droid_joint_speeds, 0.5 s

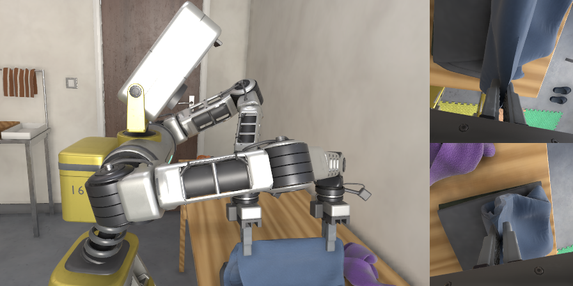R joints 105 4 -113 67 -75 81 -129, 521 -22 930, 7 -13 -99, 14 -98 14, 7. L joints 120 4 -114 115 105 -54 111, 308 -54 928, 8 -13 -99, 14 -98 14, 7. Torso joints 375. Base. Camera 209 -754 1363, 1 97 -24, 100 0 5

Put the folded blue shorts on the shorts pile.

[-0.04, -0.14, 0.00, -0.08, -0.03, -0.02, 0.06, 0.96, 0.04, 0.11, -0.12, 0.20, -0.14, 0.12, 0.08, 0.95, 0.002, 0.000, 0.000, 0.000]
